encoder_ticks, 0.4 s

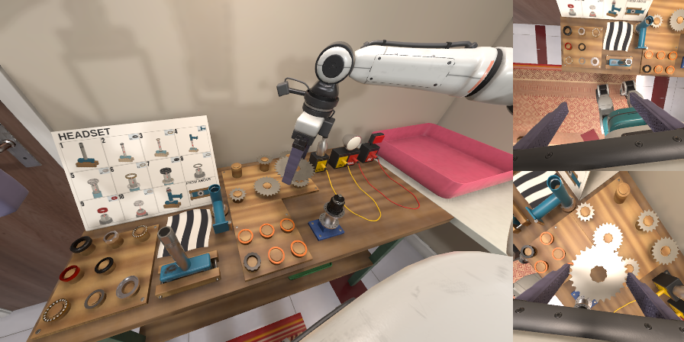R joints 133 64 -123 109 107 -83 5, 442 -318 169, 13 7 -99, 56 -83 1, 118. L joints 152 36 -104 101 -36 105 -114, 304 154 384, 0 0 -100, 0 -100 0, 128. Torso joints 308. Base. Camera 146 -39 475, 68 -35 -64, -46 -89 0
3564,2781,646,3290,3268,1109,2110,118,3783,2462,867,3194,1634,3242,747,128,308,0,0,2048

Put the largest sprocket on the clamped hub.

3661,3000,674,3450,3241,948,2113,109,3783,2461,867,3194,1634,3243,747,128,307,0,0,2048
